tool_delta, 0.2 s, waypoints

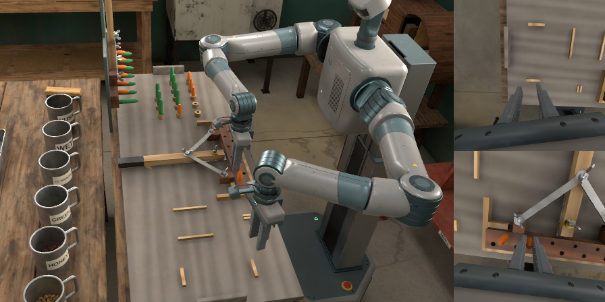R 125 1138 1289, 0 100 0, -20 0 98, 15. L 167 1025 861, 0 100 1, -39 -1 92, 34. Base. Camera 1204, 5 64 77, 100 -8 0

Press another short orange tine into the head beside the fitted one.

R500500498500500501485 L500500498500500500500 B500500500
